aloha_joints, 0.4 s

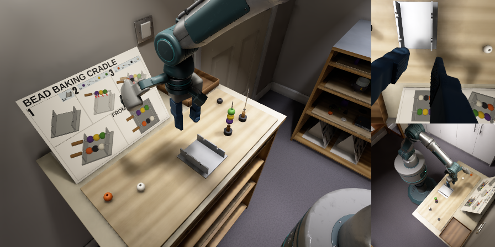R joints 10 26 103 0 50 20, 555 -97 179, 0 0 -100, 50 86 0, 38. Torso joints 227. Camera 306 313 661, 35 -61 -71, -88 -48 -2
[0.180, 0.462, 1.803, -0.004, 0.870, 0.349, 0.42, 0.227]

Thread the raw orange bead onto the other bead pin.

[0.025, 0.575, 1.714, 0.003, 0.839, 0.632, 0.42, 0.227]
